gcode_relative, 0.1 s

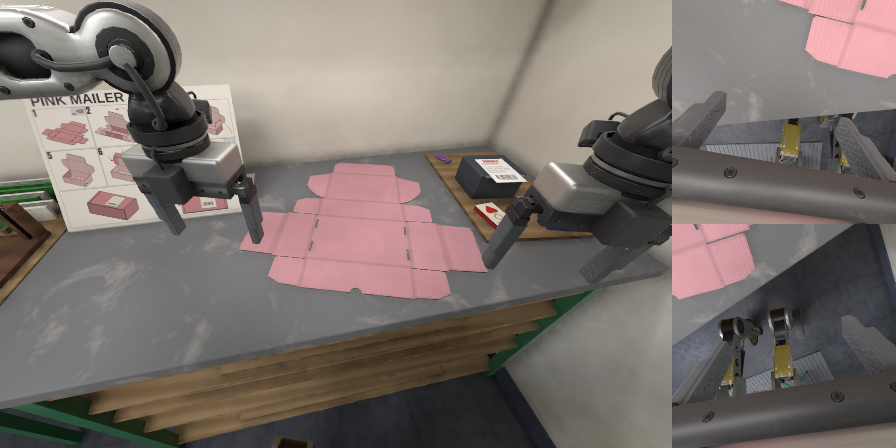R 347 -212 972, -1 6 -100, 0 -100 -6, 110. L 350 215 972, 0 0 -100, 0 -100 0, 110. Base. Head 8 42. Camera 123 12 1212, 73 10 -67, 14 -99 0

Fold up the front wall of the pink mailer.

T1 G91 G1 X0.3 Y-0.1 Z1.0 A-0.9 B0.1 C-0.3 S110.0
